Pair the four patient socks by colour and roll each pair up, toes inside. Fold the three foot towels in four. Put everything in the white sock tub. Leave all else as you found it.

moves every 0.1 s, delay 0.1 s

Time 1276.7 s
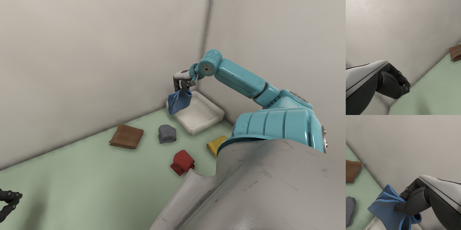C544 R506586382490599512433485573004t517530626i521550626m503548624e588564325 L389601271474585546541552425000t514458623i522450625m504450625e416597163 E448544

R511501520502503502500e506491498
R512501521502503502500e504492499 Li500502499
R512501521502503502500e503495499
R512501521503503502500e501499499
R512502521503503502500e500501499
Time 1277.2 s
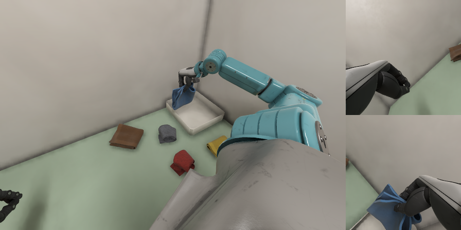C544 R512586392487598515437480575004t516530626i521550626m502548624e590560325 L389600271475585546541552425000t514458623i522450625m504450625e416597163 E448544

R512502521503503502500e500502499
R512502521503502502500
R513502521503502502500
R513502520503503502500e502492501
R513502520503503502500e502492501
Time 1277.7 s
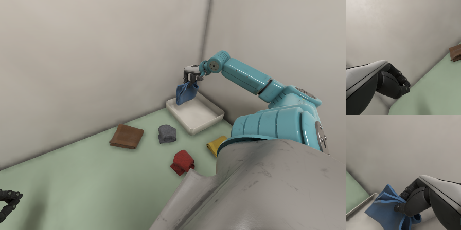C544 R518587404484596521442473577004t516530626i521550626m502549625e590560324 L389601271475585546541552425000t514458623i522450625m504450625e416597163 E448544

R513502520504503502500e501497500
R513503520504503503500e499503500
R513504520504503503500
R513504519504503502500
R513504519504503502500
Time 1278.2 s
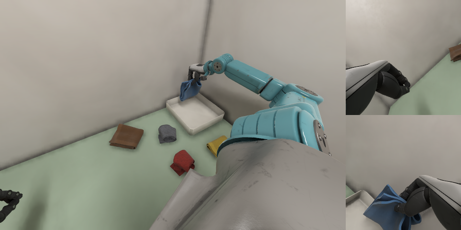C544 R525589415481594528447466578004t516530626i521550626m502549625e590559325 L389601271475585546541552425000t514458623i522450625m504450625e416597163 E448544

R513505518504503502500
R512505516503502502500
R509504512503502502500
R506502508
R504501504
